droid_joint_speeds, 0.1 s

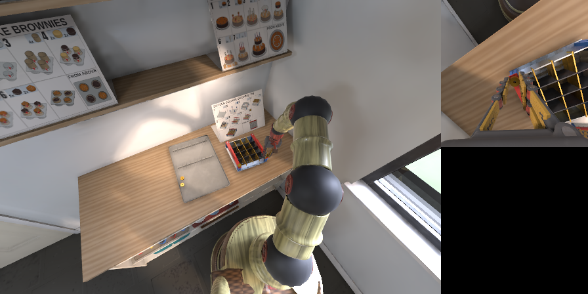R joints 19 37 37 76 0 31 -12, 608 -195 906, -1 0 -100, 11 99 0, 23. Torso joints 386. Base. Camera 50 182 1866, 56 -5 -83, -9 -100 0

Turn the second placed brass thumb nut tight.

[0.00, 0.01, 0.00, 0.00, 0.01, -0.01, 2.20, 0.87, 0.000, 0.000, 0.000, 0.00]
